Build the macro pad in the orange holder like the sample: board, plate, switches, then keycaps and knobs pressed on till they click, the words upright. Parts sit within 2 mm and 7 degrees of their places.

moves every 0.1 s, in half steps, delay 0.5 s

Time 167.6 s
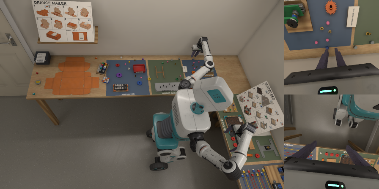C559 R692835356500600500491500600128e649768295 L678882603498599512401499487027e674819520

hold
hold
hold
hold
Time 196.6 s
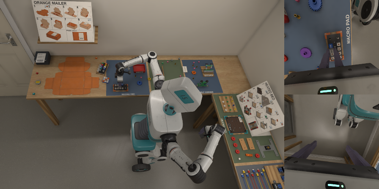C559 R643835352500600500491500600128e599767291 L486891503500600500510500400017e553824536

L500502500500500498506
hold
hold
L502496500
L502486500
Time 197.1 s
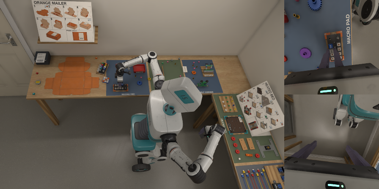C559 R643835352500600500491500600128e599767291 L486891503500600500509500400017e553825536

L502480502
L502478502
L502484500
L500492498
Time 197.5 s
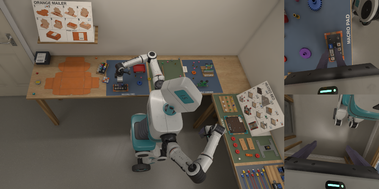C559 R643835352500600500491500600128e599767291 L486891503501600500510500400023e553825536

hold
hold
L500500500500500500477
hold
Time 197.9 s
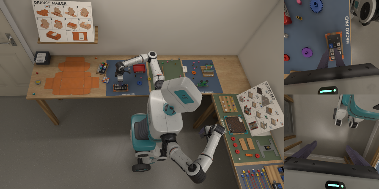C559 R643835352500600500491500600128e599767291 L487887503501600500509500400023e553824536

hold
hold
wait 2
L500504502
L500510500
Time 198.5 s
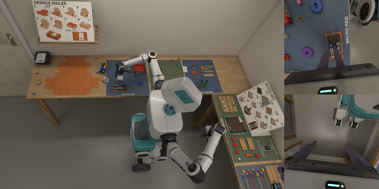C559 R643835352500600500491500600128e599767291 L487886503501600500509500400013e553824536

L500516500
L500522500
L500524500
L500528500
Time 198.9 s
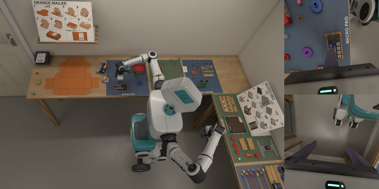C559 R643835352500600500491500600128e599767291 L487887503501600500510500400000e553824536

L500530500
hold
hold
L500514500
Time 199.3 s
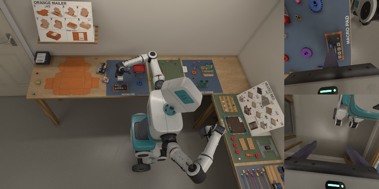C559 R643836352500600500491500600128e599767291 L487889503500600500509500400000e554824536

L500498500498500498527
L500484500
L500474502
L503470507500504502500
L512474518500510502500
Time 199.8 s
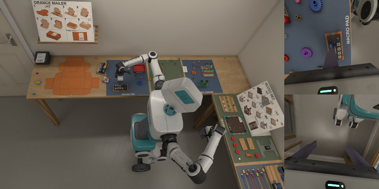C559 R643836352500600500491500600128e599767291 L487889503500600501509501400000e553824536

L523484538500520502500
L536494562500530502500
L548500584501540504500e585492508
L557502597501548504500e594496503
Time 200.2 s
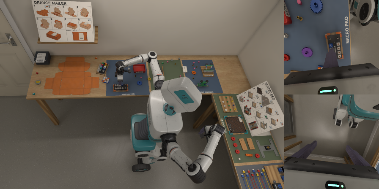C559 R643835352500600500491500600128e599767291 L487885503500600500509500400010e554824537

L562500600501550504500
L560500603503550504500
L560500605503550504500
L562500604503552504500
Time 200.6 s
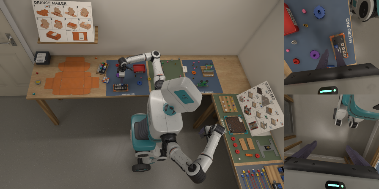C559 R643835352500600500491500600128e599767291 L493882514499600500491500400027e568822538

L562500604505552503500
L562500604504550501500
L560500605504550501500
L560500605505550503500
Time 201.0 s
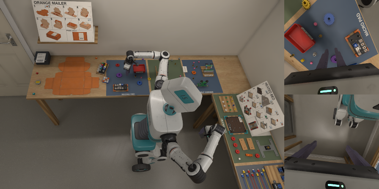C559 R643835352500600500491500600128e599767291 L506882536495600502454500411027e586821536

L562500604505550503500
L562500602506550501500
L559500595506548499500
L550500584506542501500
